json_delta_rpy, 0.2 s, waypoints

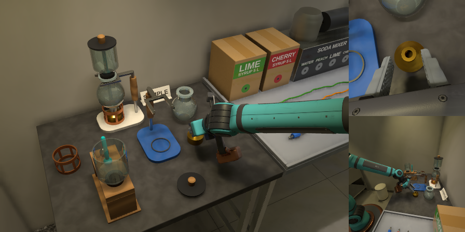R 681 10 77, 61 -27 -74, -40 -92 0, 42. Camera 201 623 811, 53 -54 -66, -71 -70 0

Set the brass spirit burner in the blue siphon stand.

{"arm": {"position": {"x": 11.7, "y": -6.9, "z": -15.7}}}
